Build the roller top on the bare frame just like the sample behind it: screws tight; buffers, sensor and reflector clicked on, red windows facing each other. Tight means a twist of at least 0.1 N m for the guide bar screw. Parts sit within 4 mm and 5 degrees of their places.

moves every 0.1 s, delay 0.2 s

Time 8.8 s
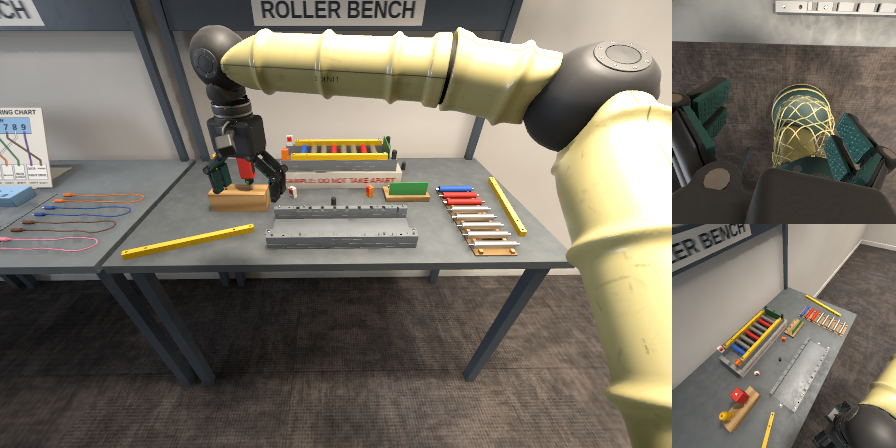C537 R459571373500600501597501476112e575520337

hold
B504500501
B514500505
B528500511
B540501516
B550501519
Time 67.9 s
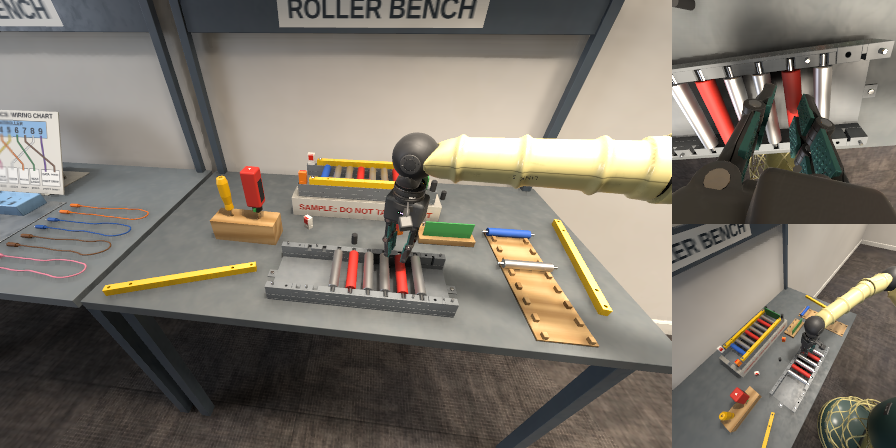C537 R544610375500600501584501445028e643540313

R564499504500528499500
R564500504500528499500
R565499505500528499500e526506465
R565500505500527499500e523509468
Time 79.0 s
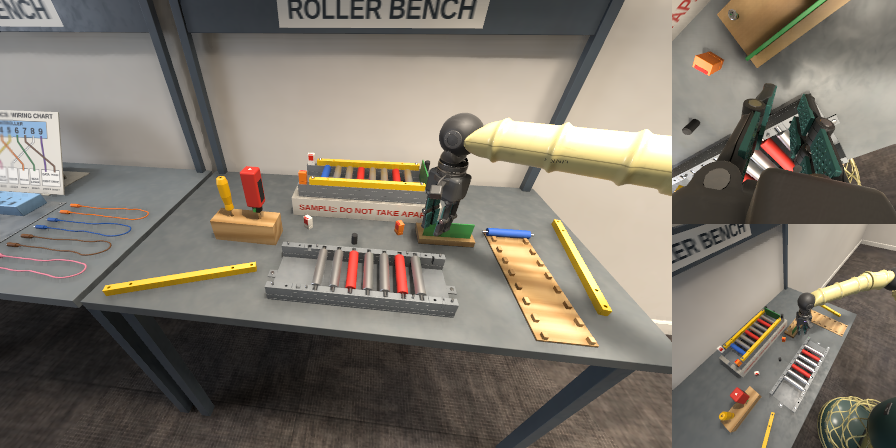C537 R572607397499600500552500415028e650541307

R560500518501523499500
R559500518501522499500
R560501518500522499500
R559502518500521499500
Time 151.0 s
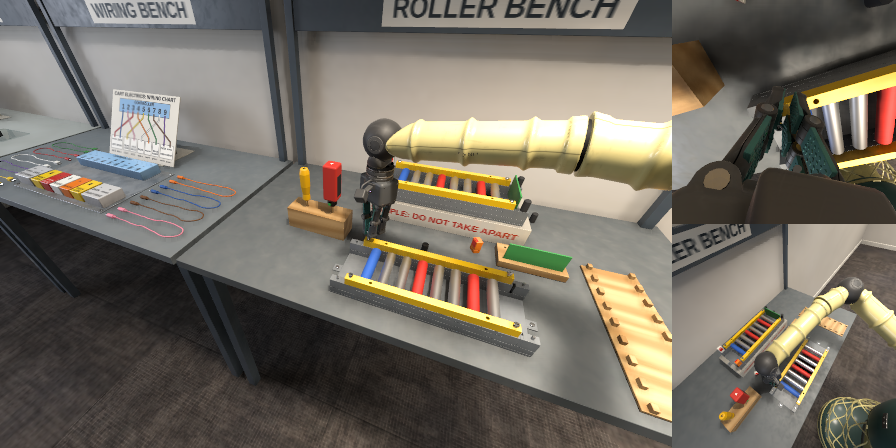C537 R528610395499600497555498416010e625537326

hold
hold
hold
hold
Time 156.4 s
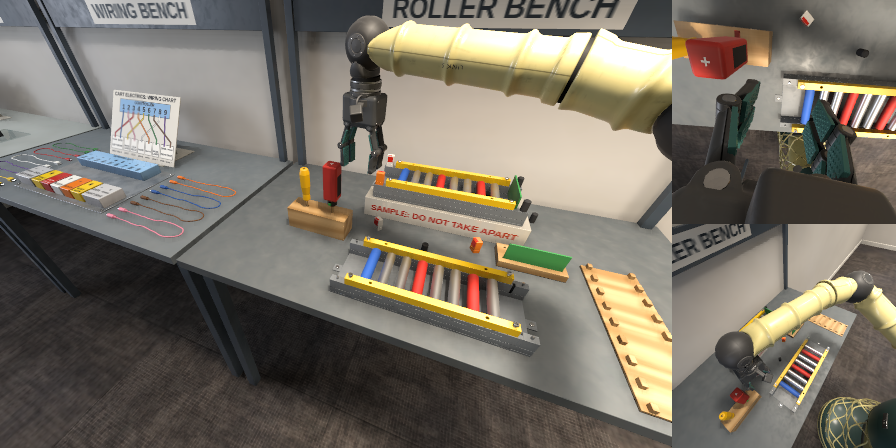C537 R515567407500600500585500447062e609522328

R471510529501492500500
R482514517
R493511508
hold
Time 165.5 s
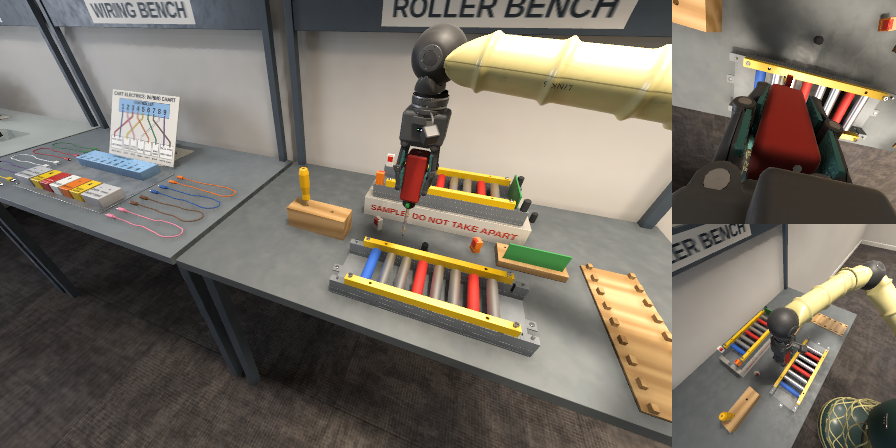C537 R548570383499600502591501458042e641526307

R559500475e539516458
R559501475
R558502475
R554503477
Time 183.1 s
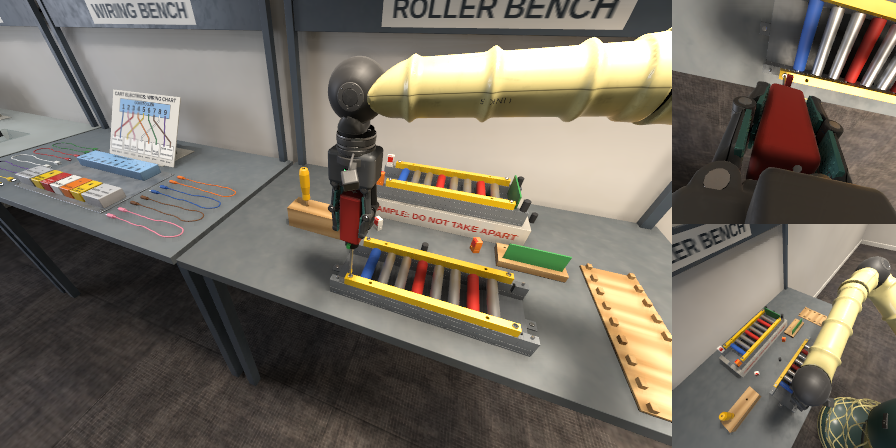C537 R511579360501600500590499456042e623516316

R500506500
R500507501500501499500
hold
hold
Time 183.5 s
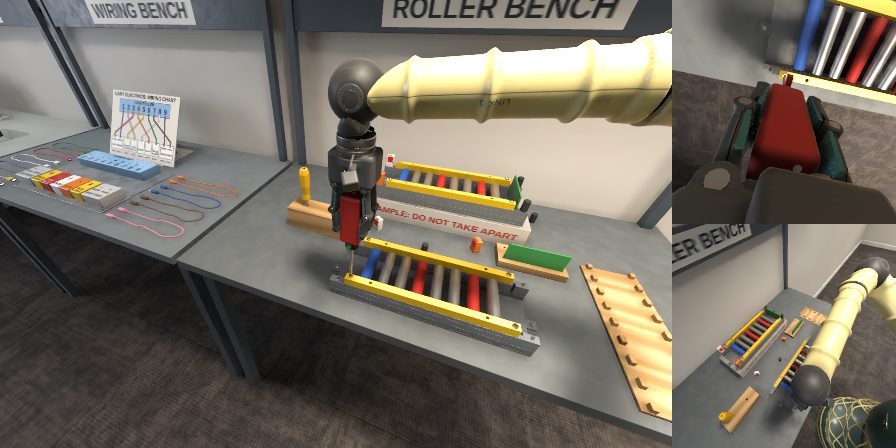C537 R511580360500600500590499457042e623516316

hold
R500499501500500500500
hold
hold
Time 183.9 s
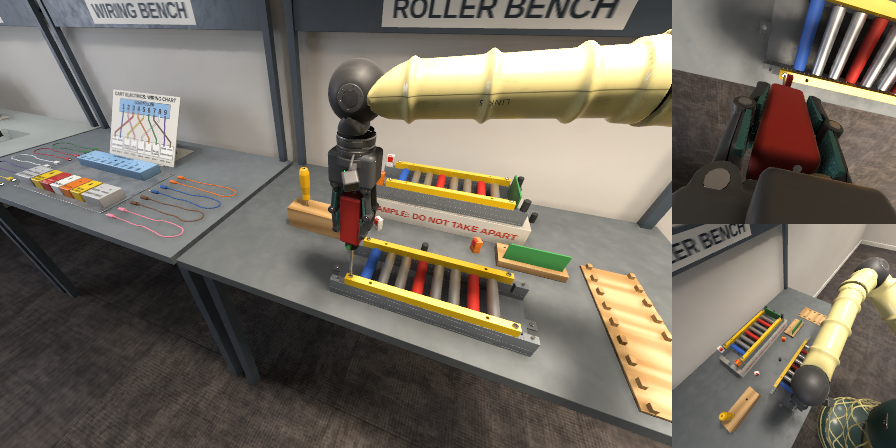C537 R511580360500600499591499458042e623516317

hold
hold
R499489502
R498478508
R495471525
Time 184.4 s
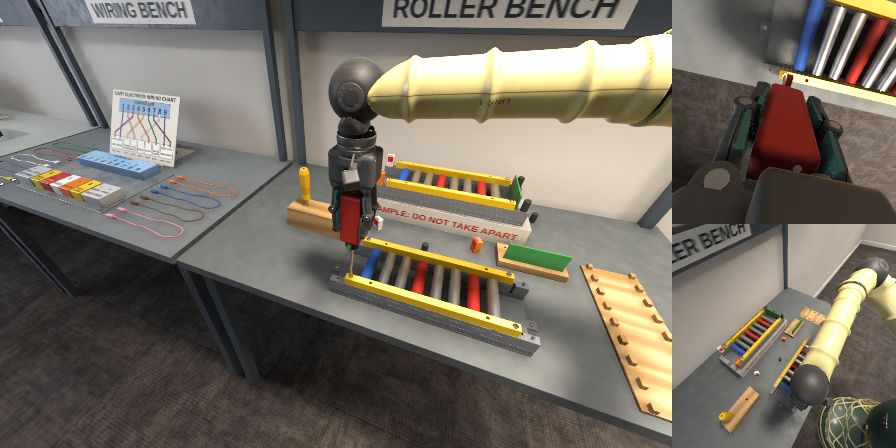C537 R511579360500600499591499458042e623516316

R492478540
R490491554
R490496560
R490497559501499500500
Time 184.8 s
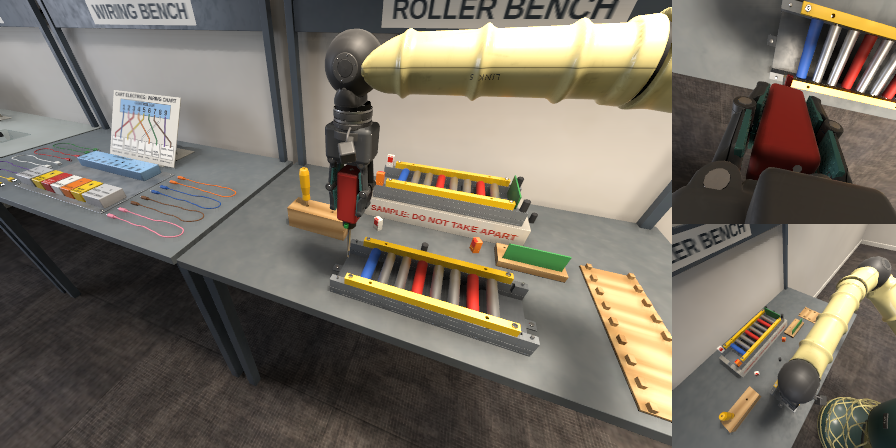C537 R510571370500600499590499457042e618514319

R489499558502498499500
R489501560
R490503560
R491504554501499500500
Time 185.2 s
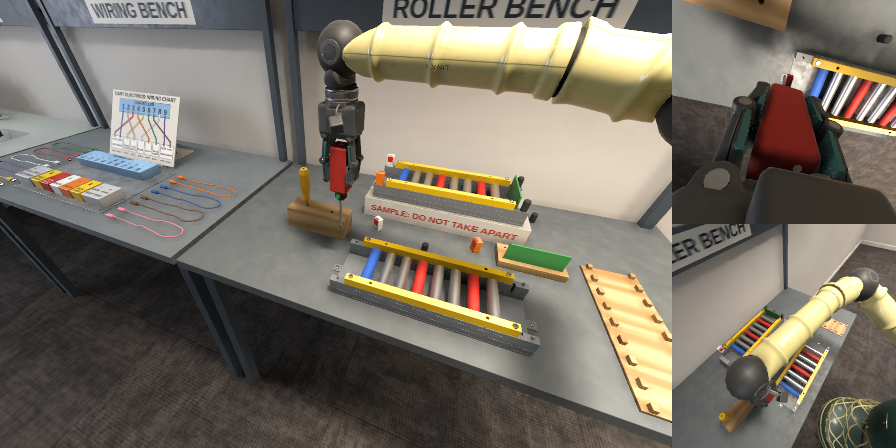C537 R505569395501600499591499458042e604518328

R492506546
R494509532
R496512518
R499508507
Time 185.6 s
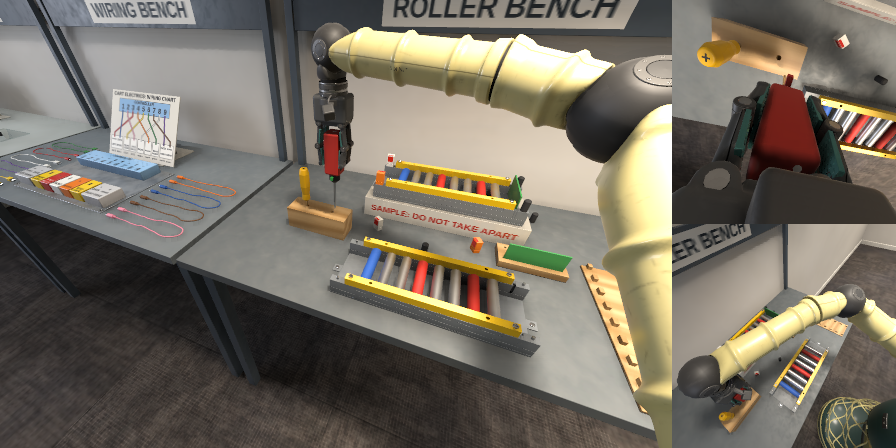C537 R501571418501600498591498459042e587524337

hold
hold
hold
R499503499500499500500
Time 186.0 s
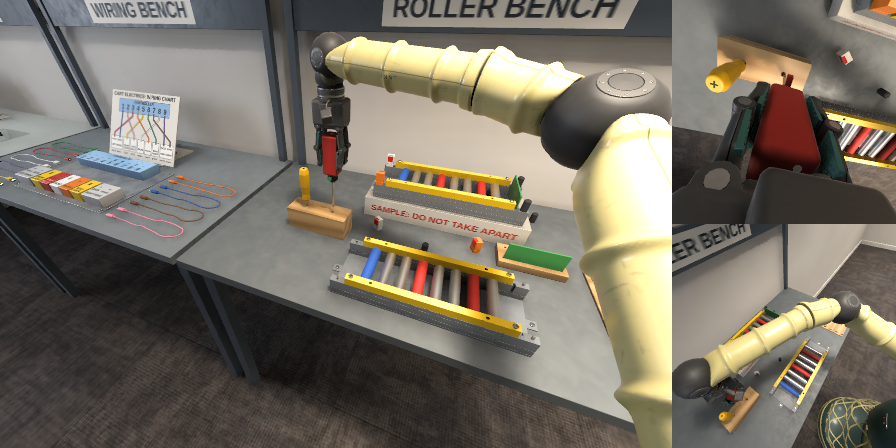C537 R500575423501600500591499459042e584527339

R498507499
R498508499
R499507499500499500500
R500508499
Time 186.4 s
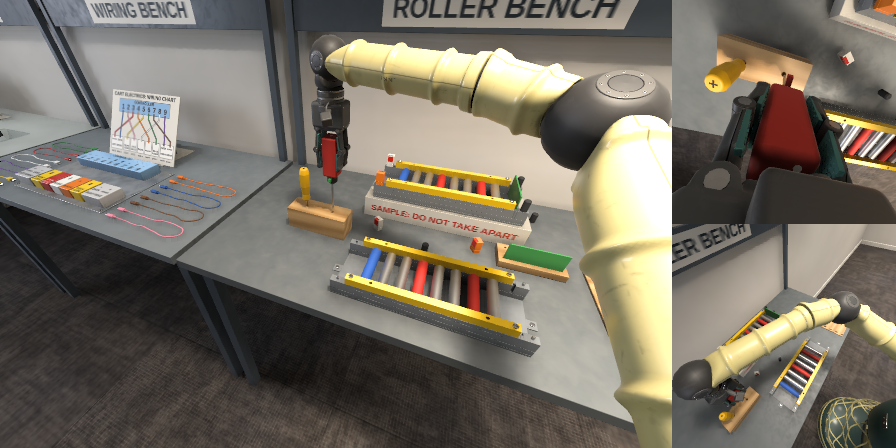C537 R500576423501600500592499460042e584528339

R500509500
R500511500
R499513499
R500517499
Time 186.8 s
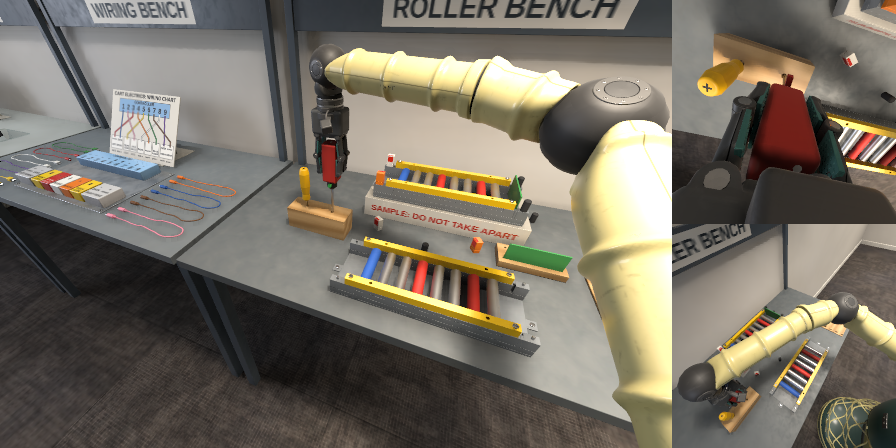C537 R500580423501600500592499461042e585529340

R500524500
R500526502498500501500
R500514500
R500510498
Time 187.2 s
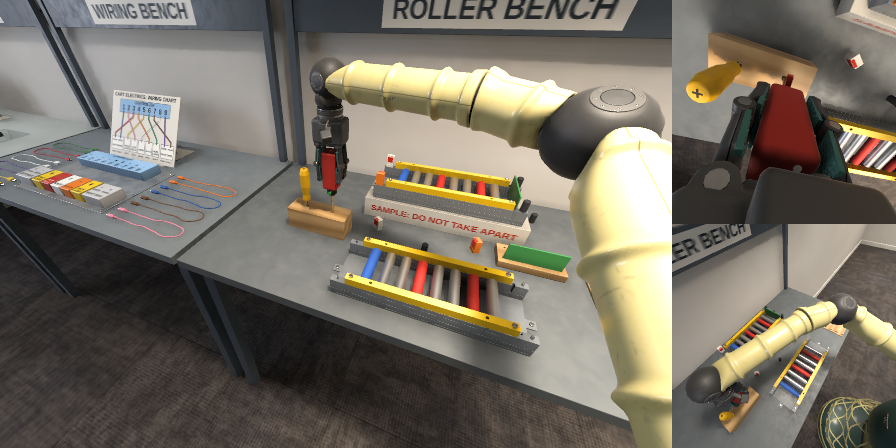C537 R500587423501600500592499461042e587532341

R500511499
R500508500
hold
R499498499
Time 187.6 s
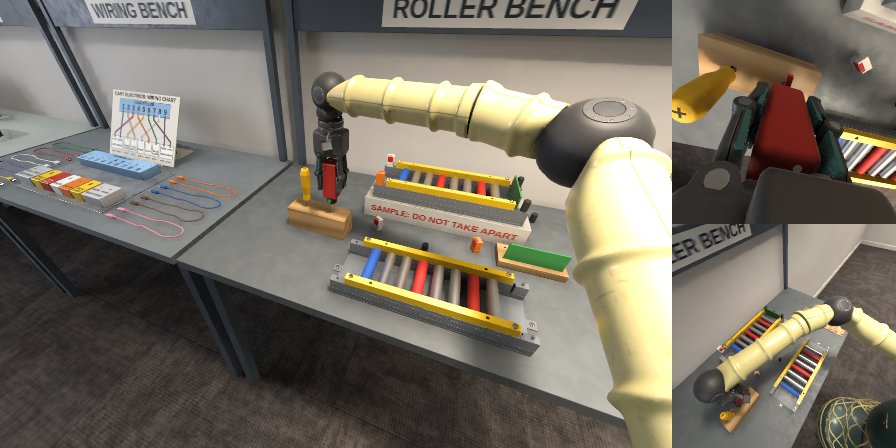C537 R500593423501600499592499461042e587536342

hold
R500500500500500500514
R500499500500500500506
hold
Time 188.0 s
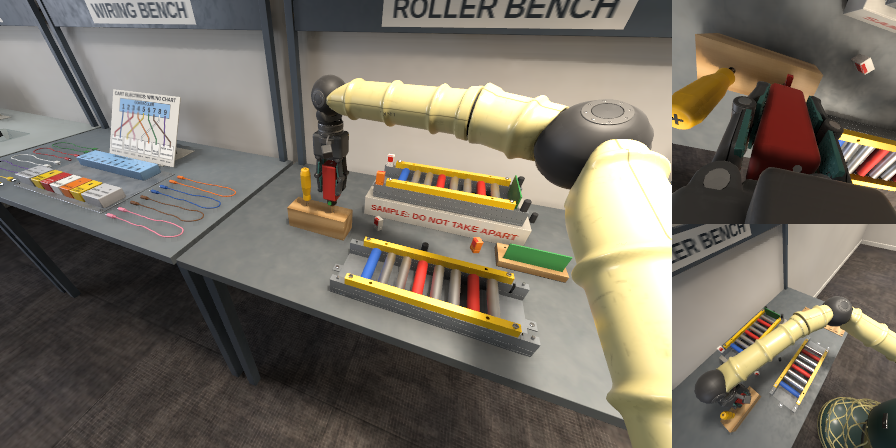C537 R500594423501600500592499461042e587536342

hold
R500499500
R500488500
R500474500
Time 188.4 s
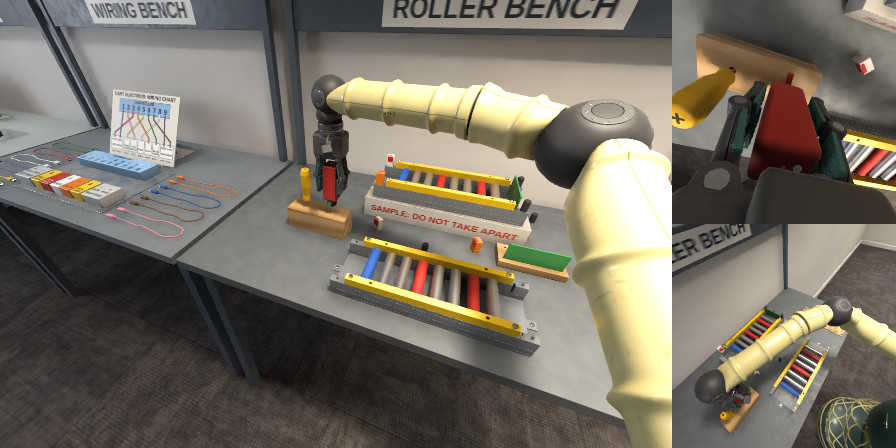C537 R500594423501600500592499461048e587536342

R499458499
R502449498
R514450495
R528459489
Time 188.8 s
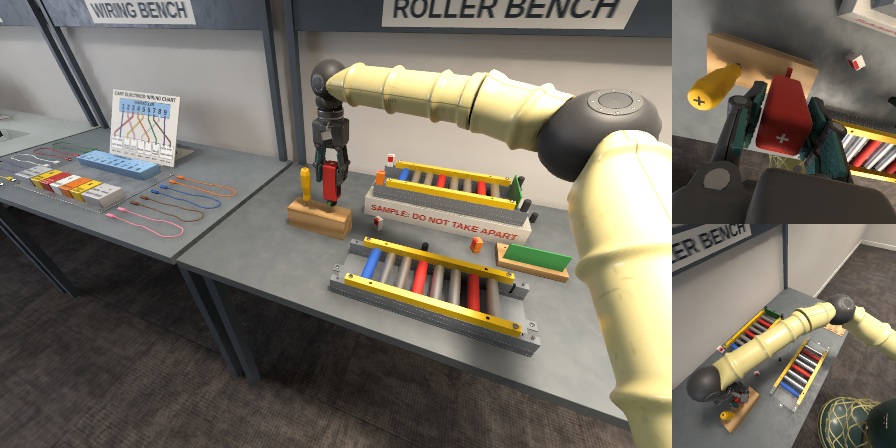C537 R500584423501600500592499461048e586531340

R545473483
R555487479
R559495477500499500500e555493474
R559498476
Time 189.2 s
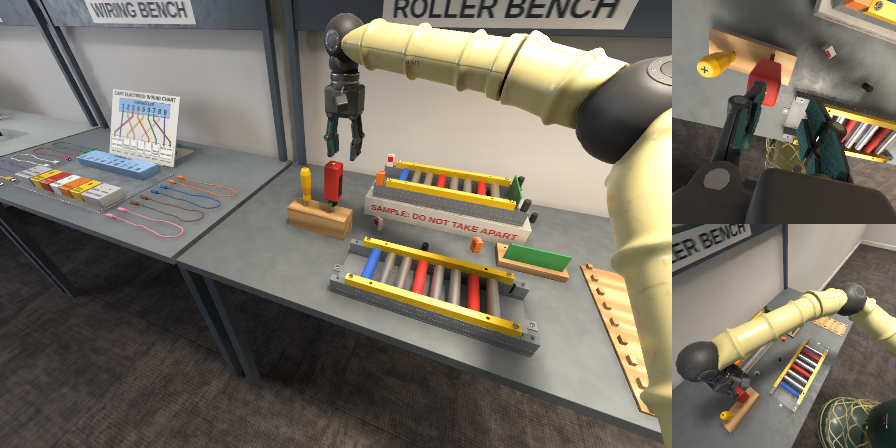C537 R511566419501600500592499461048e595523334

R559502476
R559507477
R556517478499499500500
R551528479
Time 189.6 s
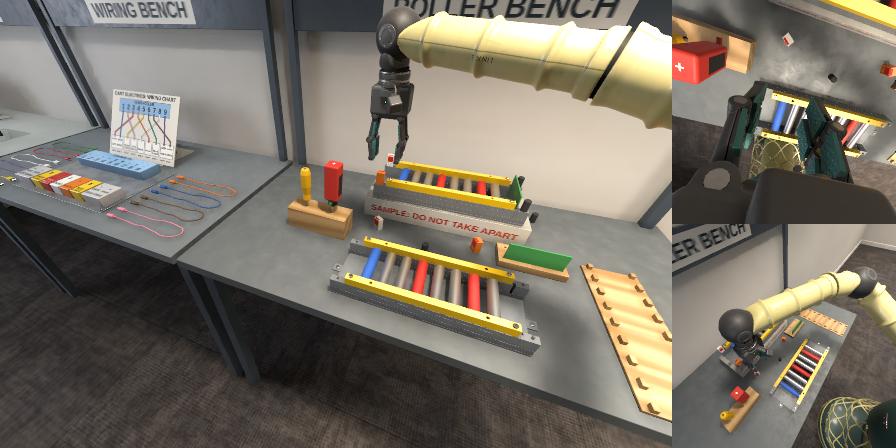C537 R536565409500600501593500462048e619521323

R543540483
R535549486
R525556490
R517558493499499500500
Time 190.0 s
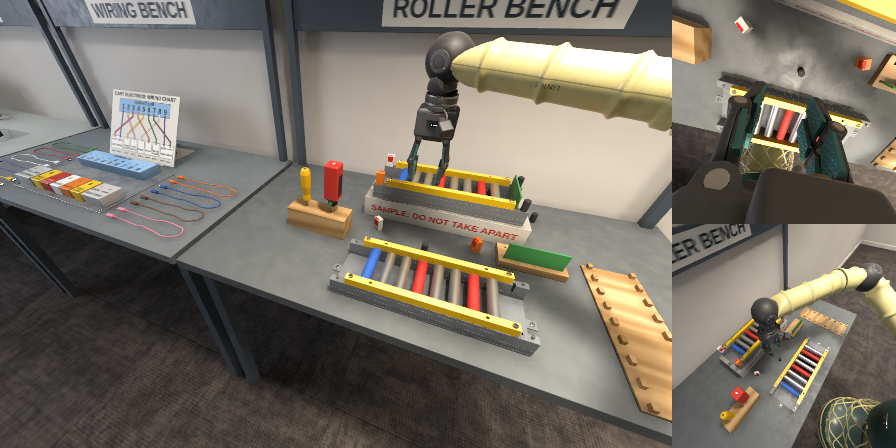C537 R558576401500600501593500463048e638528312

R510557495
R505552497
R502539498
R500526499
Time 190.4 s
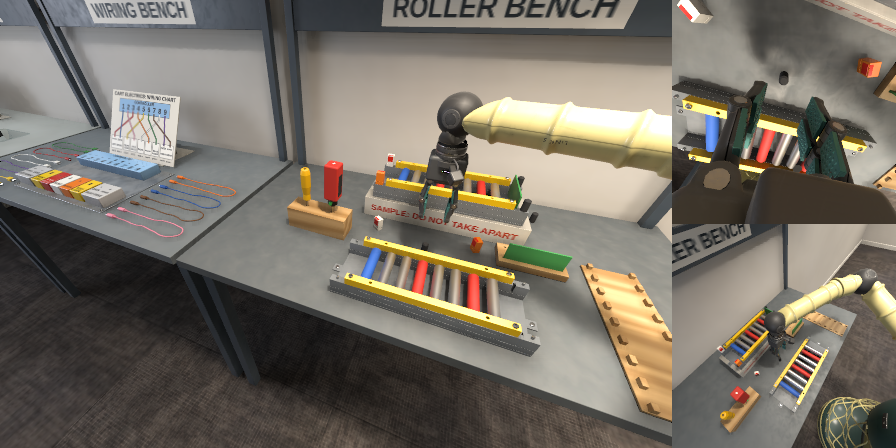C537 R567601397500600500593500464048e647539309

R500512500
hold
hold
R499500500
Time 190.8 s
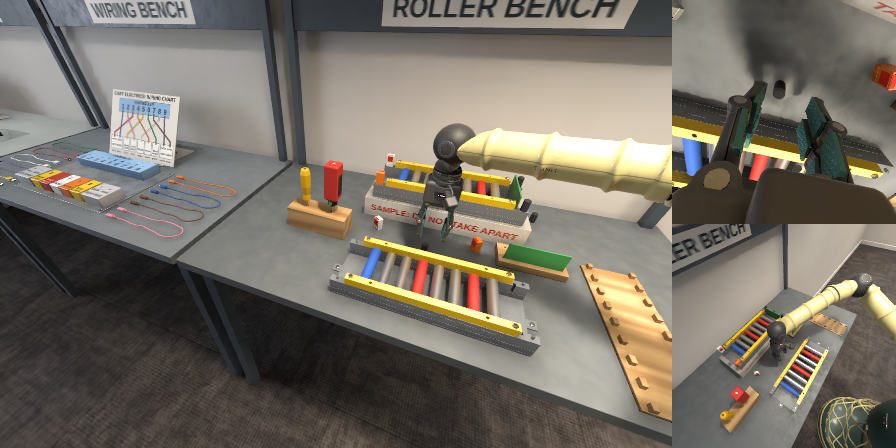C537 R567613397500600500593500464048e649544310

R499502500
R498508501
R496515502501500500500
R495520503e500512505
R496521502
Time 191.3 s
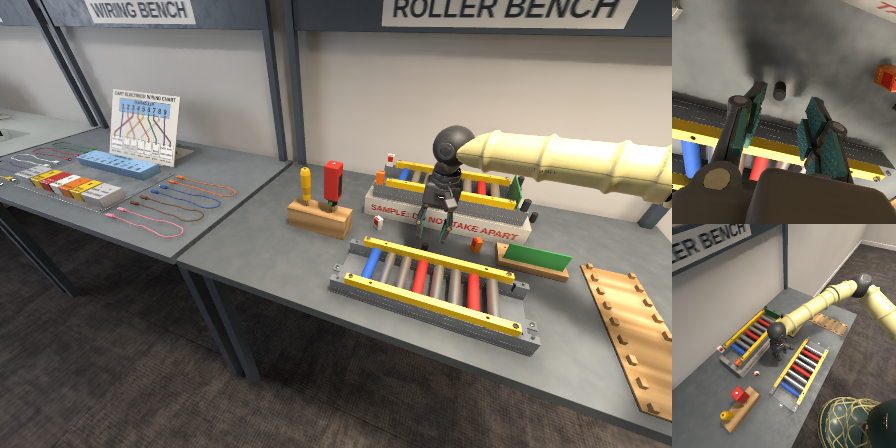C537 R567615397500600500593500464048e649545310

R498518501
R500514500
R500507499
hold
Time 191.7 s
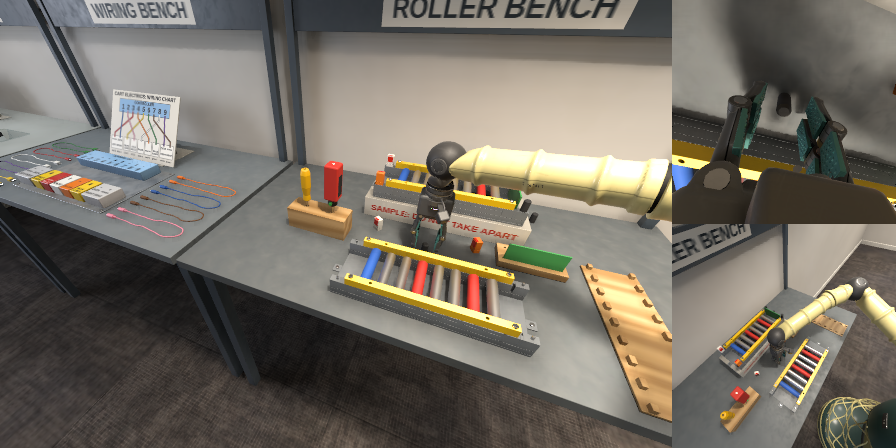C537 R566624398500600500593500464048e648549312

R499500500
hold
R500500500500500500460
R500499500500500500460
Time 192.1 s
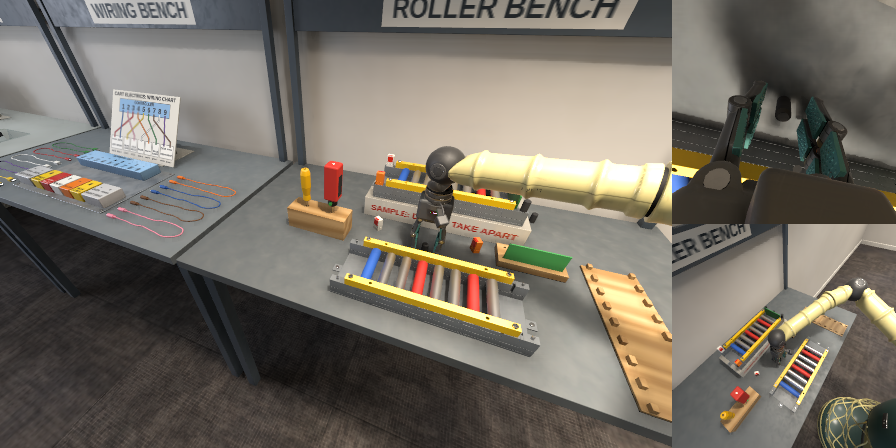C537 R566625398500600501593500464048e648550312

R500499500500500500460
R499500500500500500471
hold
hold
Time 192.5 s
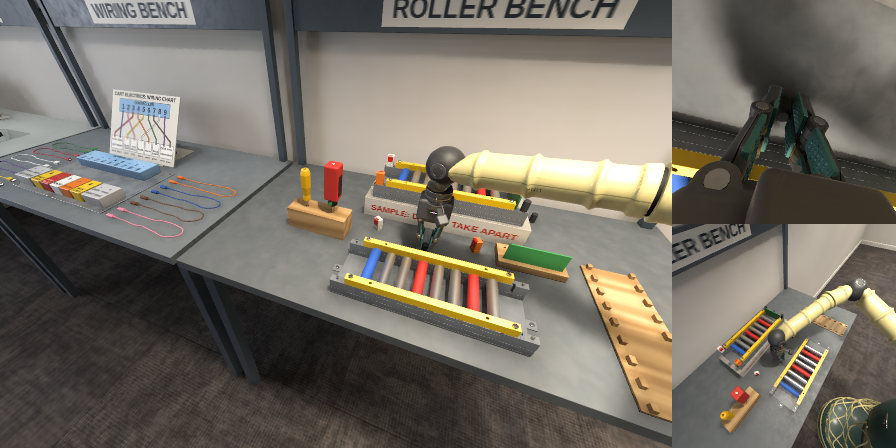C537 R566625398500600501593500464013e648550312

R500498500
R500487499
R501472497
R506459486
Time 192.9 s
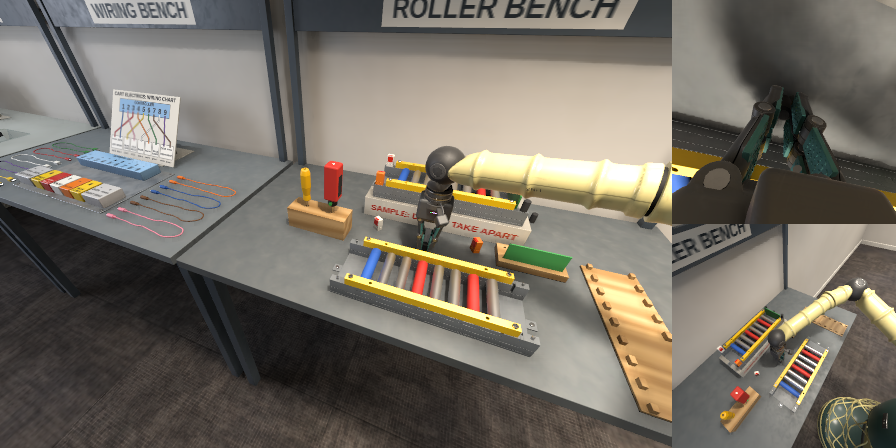C537 R566625398500600501593500464013e648550312

R511454474
R518461459
R523472448
R525483442e534499452
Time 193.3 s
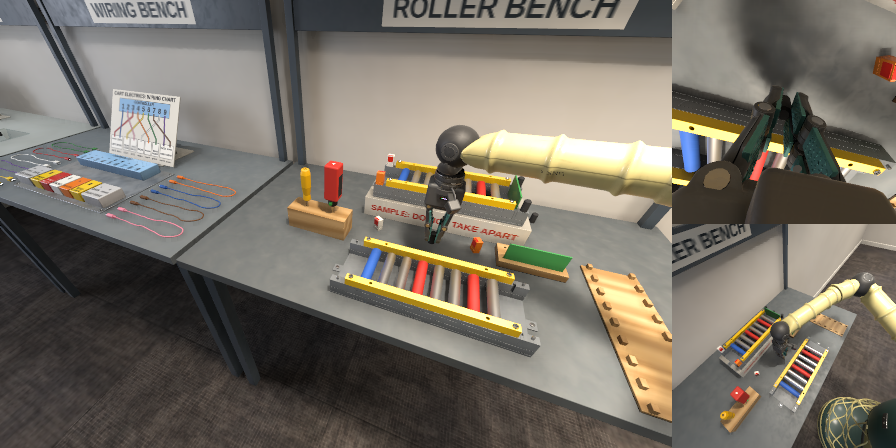C537 R568610392500600501593500464013e652543306

R526491439e534504449
R527497438e533509447
R527500437498500500500
R526501438
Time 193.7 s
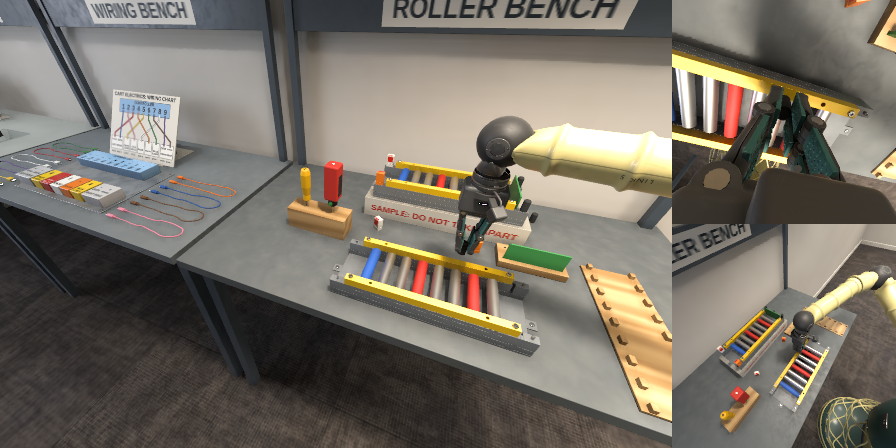C537 R579601369500600502593501464013e666541285

R526503439
R524507442
R521511449
R515515465
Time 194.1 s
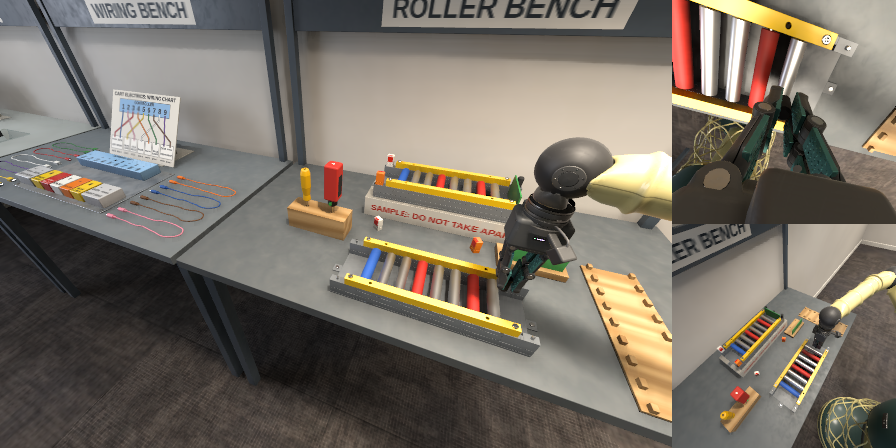C537 R590602342500600502593501464013e679546260

R508517481
R502512493
hold
hold
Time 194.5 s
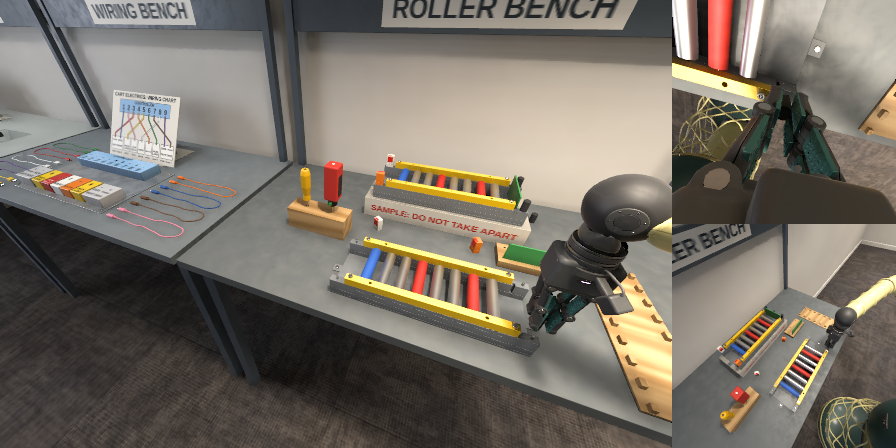C537 R597608327500600501593500464013e685553244

R501504498
R502508497500501500500
R501510498
R500511499
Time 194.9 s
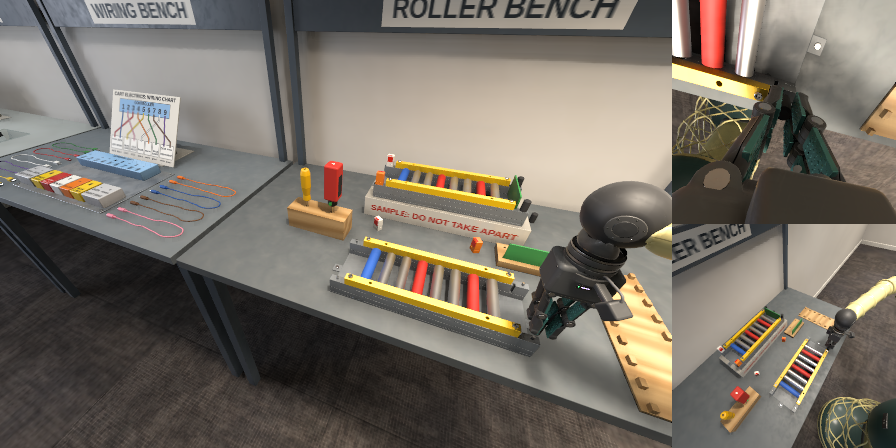C537 R598610326500600500593500464013e685554243

R499511500
R499509500
hold
R500503500
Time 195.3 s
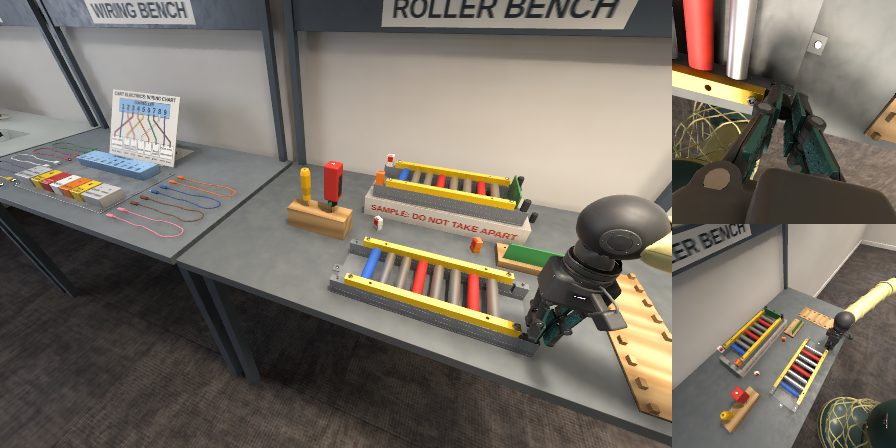C537 R598614325500600500593500463013e685556243

R500502500
hold
hold
R500500500500500500500
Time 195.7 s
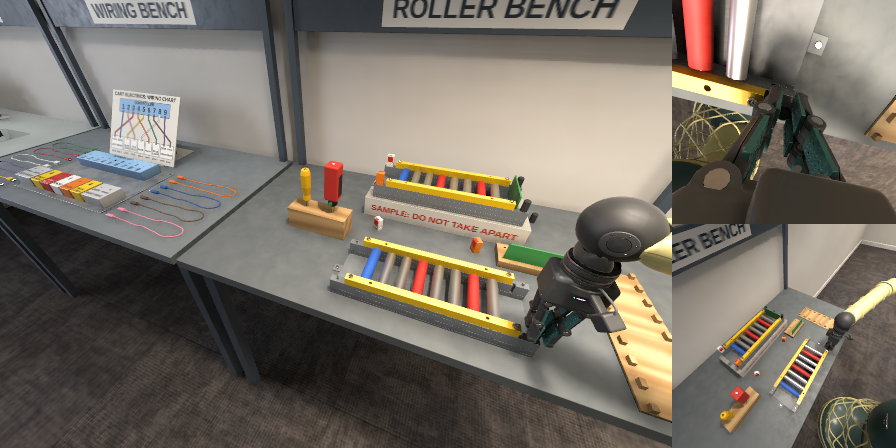C537 R598614325500600501593500463013e685556242

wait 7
R500500500500500500514
hold
hold
hold
R499497500
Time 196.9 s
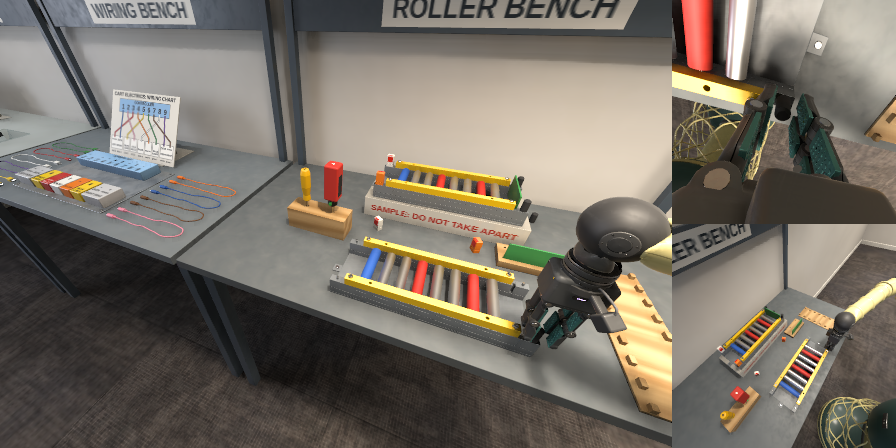C537 R598614325500600501593500463028e685556242

R501487502499500500500
R507479506499501500500
R523479516500507500500
R537485525500515500500
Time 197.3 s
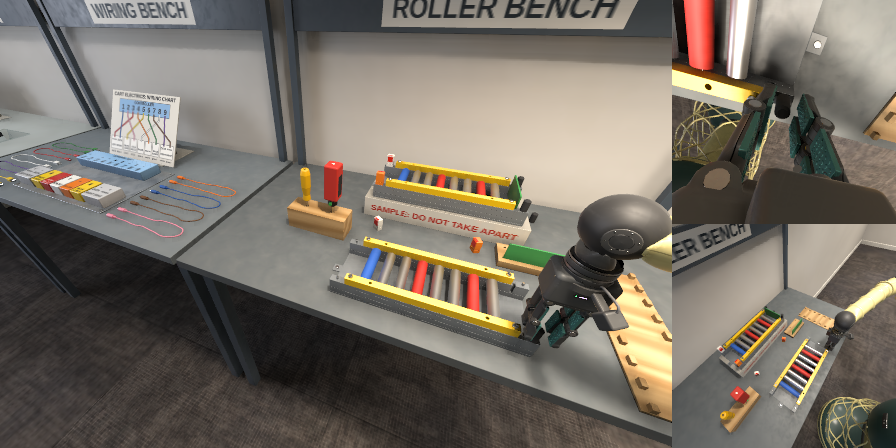C537 R598612325500600500593500463027e685555242

R540492528500522500500
R535498526500527499500
R529500526500530499500
R526500527500530499500
